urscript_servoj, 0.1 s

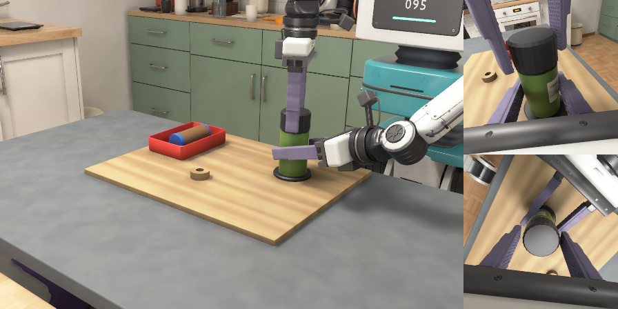R joints 109 21 -104 89 -73 83 -54, 479 -76 130, 1 0 -100, 88 47 0, 72. L joints 97 18 -139 83 -135 -42 41, 479 -87 64, -5 -95 -30, -100 5 0, 57. Torso joints 302. Base. Camera 1311 499 431, -70 -62 -35, -67 74 1
servoj([1.9024, 0.3747, -1.8235, 1.5568, -1.2667, 1.4534, -0.9398]) # right
rq_move(112) # right
servoj([1.7001, 0.3139, -2.4306, 1.4446, -2.3526, -0.7342, 0.7178]) # left
rq_move(141) # left
set_torso([0.302])
set_base([0.000, 0.000, 0.0000])

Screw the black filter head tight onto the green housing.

servoj([1.8771, 0.3794, -1.7937, 1.5548, -1.2877, 1.4754, -1.4060]) # right
servoj([1.6986, 0.2756, -2.4569, 1.3785, -2.3907, -0.8137, 0.7596]) # left
rq_move(161) # left
set_torso([0.303])
